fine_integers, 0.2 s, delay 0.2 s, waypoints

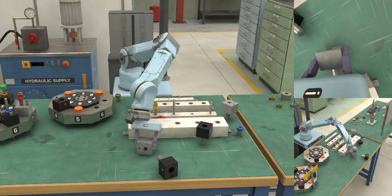R 798 14 36, 48 -14 -87, -24 -97 2, 53. Base. Camera 1801 0 655, -92 4 -40, 5 100 0
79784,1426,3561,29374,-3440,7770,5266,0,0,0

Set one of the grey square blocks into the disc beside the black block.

76637,-6352,7107,30692,6582,6390,4004,2,-37,0
